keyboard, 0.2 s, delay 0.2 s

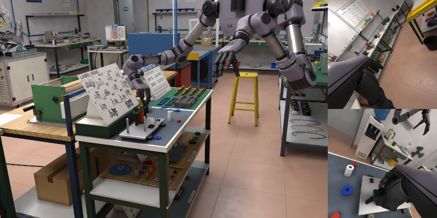R -124 487 1709, 3 100 -3, 66 -4 -75, 22, tips 15 30 124, 22 67 125, 5 68 124, -11 40 65, -27 37 59. L 241 228 1165, -1 98 -21, 84 12 52, 96, tips 15 12 123, 26 -105 124, 5 -106 125, -16 -106 122, -40 -102 103. Base. Camera 1424, -1 30 95, 100 2 0

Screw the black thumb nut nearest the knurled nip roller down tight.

R> d1 f1 e20 x18 thumb -1 1 0 middle 0 -1 -1 ring 0 0 -3 little 0 0 -2
